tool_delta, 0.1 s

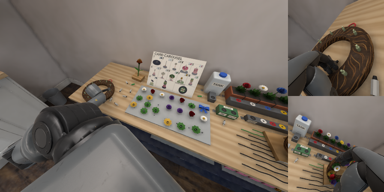R 552 229 35, 0 100 0, 71 0 71, 96, tips 17 -13 122, 29 106 123, 6 107 125, -18 107 121. L -357 626 504, 0 100 0, 57 0 -82, 72, tips 17 -2 124, 28 -91 125, 6 -91 125, -13 -41 68. Base. Head 45 50. Camera 648, 0 76 64, 100 0 0

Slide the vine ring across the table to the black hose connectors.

R501500500t500500500 L500500501500500500501t500500500i500500500m500500500r500500503 B500500500 E500500
